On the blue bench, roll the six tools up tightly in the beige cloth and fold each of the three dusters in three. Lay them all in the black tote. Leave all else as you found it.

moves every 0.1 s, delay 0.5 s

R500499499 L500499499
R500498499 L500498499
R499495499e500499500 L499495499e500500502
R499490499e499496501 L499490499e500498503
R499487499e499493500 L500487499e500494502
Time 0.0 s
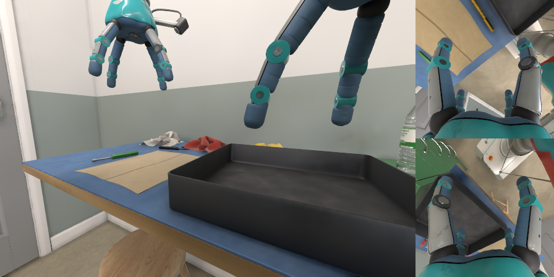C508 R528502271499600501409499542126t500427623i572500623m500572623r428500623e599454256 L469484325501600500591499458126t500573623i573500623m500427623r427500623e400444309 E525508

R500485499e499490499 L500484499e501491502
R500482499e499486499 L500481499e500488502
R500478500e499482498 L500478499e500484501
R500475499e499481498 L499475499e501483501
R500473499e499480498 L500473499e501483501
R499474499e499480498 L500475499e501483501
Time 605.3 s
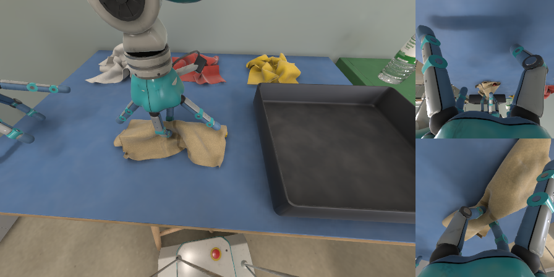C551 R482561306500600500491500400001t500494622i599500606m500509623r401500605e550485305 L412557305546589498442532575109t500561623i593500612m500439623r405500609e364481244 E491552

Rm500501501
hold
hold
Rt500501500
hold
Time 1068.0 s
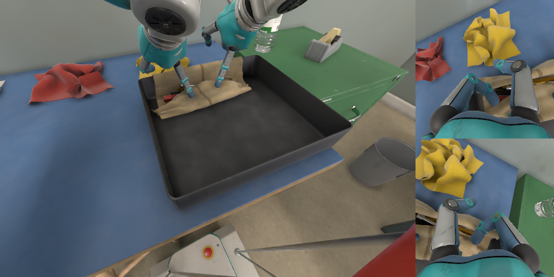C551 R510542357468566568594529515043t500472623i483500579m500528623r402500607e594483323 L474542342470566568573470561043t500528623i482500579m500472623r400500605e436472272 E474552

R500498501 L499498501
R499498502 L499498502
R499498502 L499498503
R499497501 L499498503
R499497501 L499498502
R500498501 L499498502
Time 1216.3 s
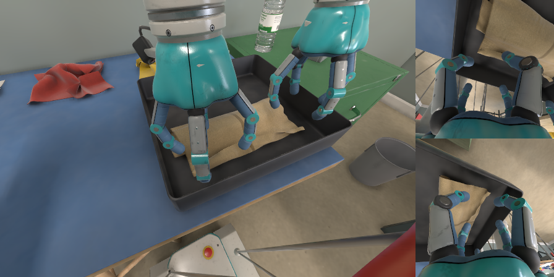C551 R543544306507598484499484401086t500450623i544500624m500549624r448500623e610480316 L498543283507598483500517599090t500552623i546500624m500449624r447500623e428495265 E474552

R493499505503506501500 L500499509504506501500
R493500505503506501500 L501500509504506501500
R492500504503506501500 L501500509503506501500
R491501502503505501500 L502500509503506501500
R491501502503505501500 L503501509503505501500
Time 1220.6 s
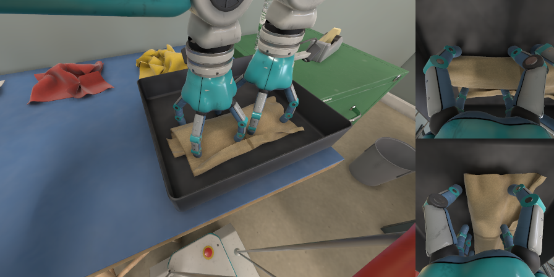C551 R528559315500600500465500406100t500443623i557500623m500557623r443500623e599494318 L500558303500600499535501594102t500557623i558500623m500442623r443500623e439493267 E474552

hold
hold
hold
hold
hold
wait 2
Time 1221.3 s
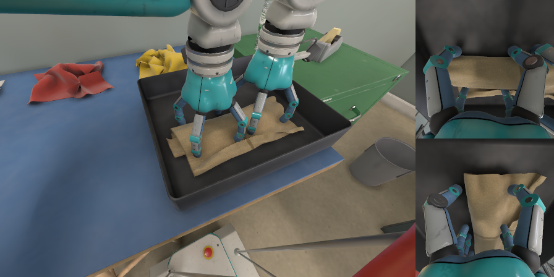C551 R528559315500600500465500406100t500443623i557500623m500557623r443500623e599494318 L500558303500600499535501594102t500557623i558500623m500442623r443500623e439493267 E474552

hold
hold
hold
hold
hold
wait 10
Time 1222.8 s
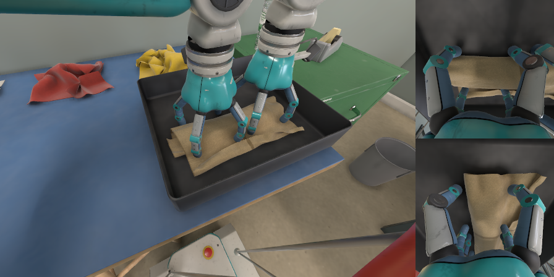C551 R528559315500600500465500406100t500443623i557500623m500557623r443500623e599494318 L500558303500600499535501594102t500557623i558500623m500442623r443500623e439493267 E474552

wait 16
Rt500508500i494500500m500494500r507500500 Lt500491500i493500500m500506500r507500500
Rt500513500i488500500m500489500r512500500 Lt500486500i487500500m500512500r512500500
Rm500489500r513500500 L500499499m500512500r512500500
Ri488500500m500489500r512500500 Li488500500m500512500r512500500
Rt500503500i488500500m500488500r512500500 Li488500500m500512500r512500500
Rt500503500i488500500m500488500r512500500 Lt500497500i488500500m500512500r512500500
Rt500505500i490500500m500488500r511500500 Lt500494500i490500500m500512500r512500500
Rt500512500i495500500m500500499r501500500 Lt500503500i495500500m500505500r504500500
Rt500508500m500500499r501500500 Li496500500m500506500r496500500
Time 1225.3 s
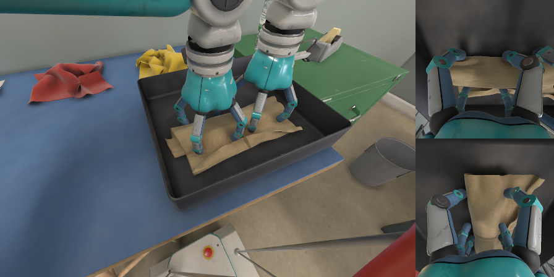C551 R528559315500600500465500406079t500455623i547500623m500547623r454500623e599494318 L500558303500600499535501594079t500546623i547500623m500453623r451500623e439493267 E474552

Rt500505499i489500498m500489498r511500498 Lt500494499i494500498m500507498r507500498
Rt500508497i480500495m500478496r521500495 Lt500485498i487500496m500515496r517500496
R500499499t500513495i474500491m500473493r527500492 Lt500480497i481500493m500520493r524500494
Rt500512496m500478493r524500492 Lt500484497i483500494m500519493r520500494
Rt500507498i487500496m500483495r518500495 Li487500496m500515495r515500496
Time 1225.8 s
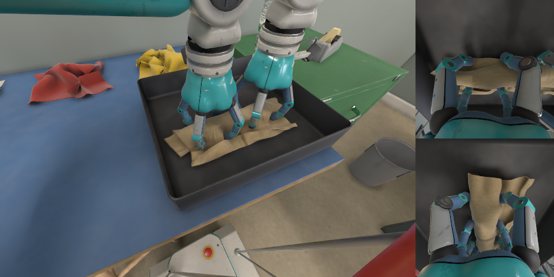C551 R528559315500600500465500406063t500465624i536500624m500541623r460500624e599494318 L500558302500600499535501594069t500547623i533500623m500465624r460500623e439493267 E474552

Rt500502500i495500499m500488497r513500497 Lt500487497i486500496m500516495r516500496
Rt500500501i497500500m500491498r510500498 Lt500485497i485500495m500517495r517500495
R501501500t500499502i499500501m500493499r508500499 Li484500494m500518494r518500495
Rt500498501i500500501m500494499r507500499 Li483500493r518500494
Rt500498501i500500501m500495499r506500499 Lt500485497i482500493m500518494r518500494
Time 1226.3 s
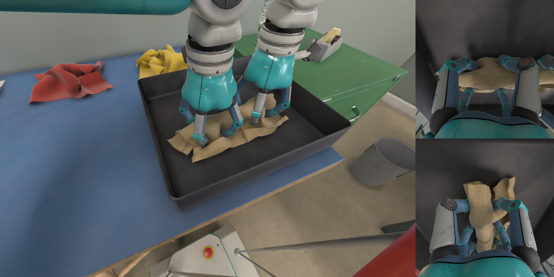C551 R528559315499600500465500406041t500474620i521500620m500529622r471500622e599494318 L500558303500600500535500594052t500538622i525500621m500472621r469500621e439493267 E474552

Lr518500494
Ri501500501r505500500 Lt500485496
Rt500499500i501500500m500496499
R501502500m500496500 L499504499t500487496i484500493m500516495r516500495
Rr505500500 Lt500488497i485500494m500514496r515500496
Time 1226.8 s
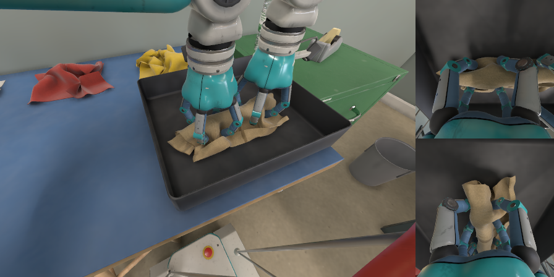C551 R528558315499600500465500406044t500472622i522500622m500530623r470500623e599494318 L501557303500600500535500594049t500536623i525500622m500474621r470500622e439493267 E474552

Rt500499500 Lt500489497r514500496
Rr504500499 Li486500494m500513496r513500496
R502502500m500497499 Li487500495m500512496
Lt500490498r512500497
Ri501500500 Lm500512497
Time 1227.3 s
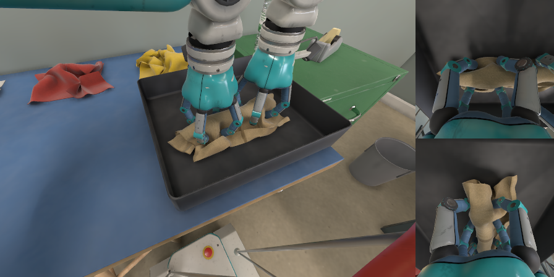C551 R528558315499600500465500406046t500471622i524500622m500530623r470500623e599494318 L501557303500600500535500594048t500536623i525500623m500474621r471500622e439493267 E474552

Rm500497500
hold
Li488500496
Lt500491498m500511497r511500497
Li489500496
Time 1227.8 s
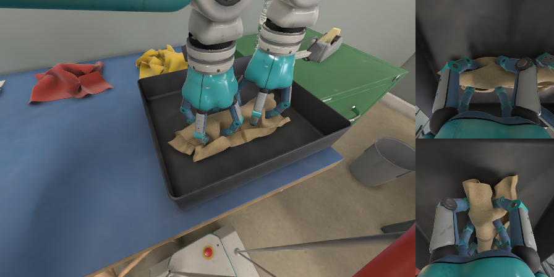C551 R528558315499600500465500406047t500470622i524500622m500531623r470500623e599494318 L501557303500600500535500594048t500536623i525500623m500474622r471500622e439493267 E474552

Lm500510497r510500497
Rt500502500i495500499m500492498r509500498 Lt500488497i485500494m500515495r515500495
Rt500508498i488500496m500485495r516500495 L499503499t500483495i478500490m500521491r522500491
Rt500511496i483500493m500480493r521500492 Lm500522491
R501501500t500509497i486500494m500481494r520500493 L499502499t500482495
Ri486500494m500480493r522500492 L499501499
Rt500508497i487500494m500480492r522500492 L498501499i477500489m500521491r520500492
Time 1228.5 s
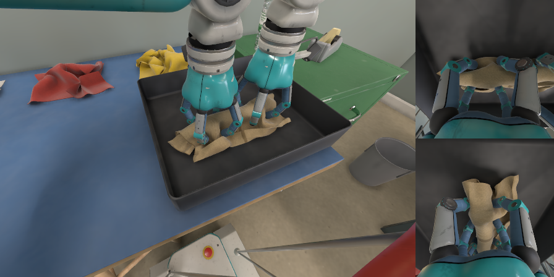C551 R528558315499600500465500406047t500470622i525500623m500531623r469500623e599494318 L501557303500600500535500594049t500536623i525500623m500474622r470500622e439493267 E474552

Rt500504499i493500498m500487496r517500495 Lt500486496i476500489m500521491r519500493
Rt500500501i500500501m500497500r507500499 L497502501t500491497i474500488m500522490r520500492
R503502499i500500501 L497501501
Ri499500500m500496500 Lt500492497i473500487m500523490r521500492
R502502498t500502500i498500500m500495499r507500499
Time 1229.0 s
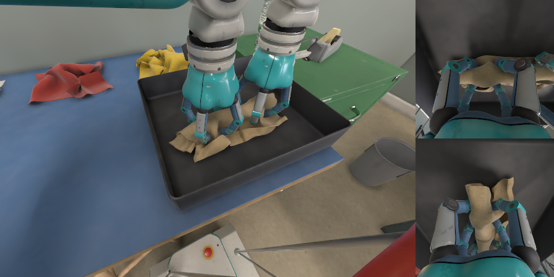C551 R527558314499600500465500406035t500476621i518500620m500524621r473500622e599494318 L501556302501600500535500594038t500528621i526500623m500476621r475500621e439493267 E474552

R502502498m500494499 Lm500524490
Rt500503499i497500499 Li472500486m500524489r522500490
Ri497500499r507500498 Lt500493497
Rm500493498r508500498 Lr522500490
hold
